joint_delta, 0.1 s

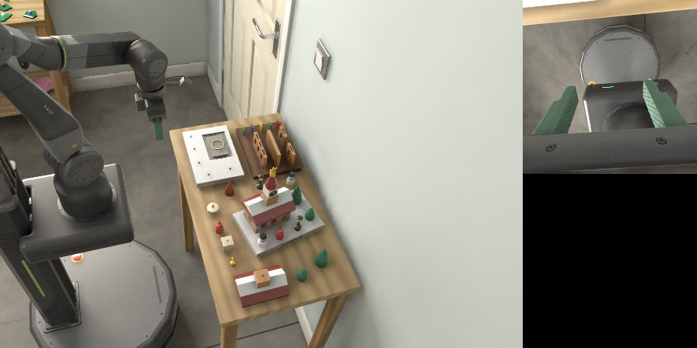R joints -27 -7 117 0 70 27, 287 42 300, 0 0 -100, 0 -100 0, 70. Torso joints 471. Base. Camera 210 -938 1273, 24 59 -77, 95 -30 7

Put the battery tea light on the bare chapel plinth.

R516517506500477484483 B500500500
